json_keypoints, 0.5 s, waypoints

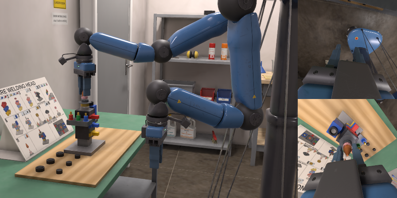R 658 37 1114, 0 0 -100, -77 63 0, 29. L 291 325 969, 0 0 -100, 0 -100 0, 37. Base. Camera 75 1351 1395, 23 -95 -21, -97 -24 3
{"right": {"points": [658.2, 37.7, 1233.8, 677.1, 21.8, 1113.9, 639.5, 52.6, 1113.7]}, "left": {"points": [291.1, 325.1, 1088.9, 291.2, 296.3, 968.9, 291.0, 353.6, 968.9]}, "base": [0.0, 0.0, 0.000]}

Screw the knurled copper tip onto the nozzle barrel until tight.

{"right": {"points": [657.3, 37.7, 1233.2, 680.7, 45.8, 1113.3, 635.0, 29.1, 1113.1]}, "left": {"points": [291.4, 325.1, 1088.7, 291.4, 296.3, 968.8, 291.2, 353.6, 968.7]}, "base": [-0.1, -0.1, 0.000]}
